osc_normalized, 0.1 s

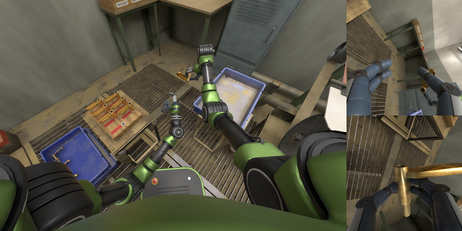R 781 -166 708, 34 51 -79, 19 79 59, 21, tips 0 -21 146, 12 17 146, -12 17 146. L 598 -10 700, 95 27 -17, 27 -41 87, 51, tips 0 35 146, 12 -34 146, -12 -34 147. Base. Head -4 58. Camera 103 -6 1283, 53 -4 -85, -7 -100 0

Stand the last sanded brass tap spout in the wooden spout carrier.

[-0.025, 0.115, -0.014, -0.017, 0.034, 0.105, 0.91, 0.000, 0.000, 0.000, 0.000, 0.000, 0.000, 0.000, 0.000, 0.000, 0.015, 0.011, 0.006, 0.020, -0.021, 0.001, 0.18, 0.000, 0.000, 0.000, 0.000, 0.000, 0.000, 0.000, 0.000, 0.000, 0.000, 0.000, 0.000, 0.000, 0.000]
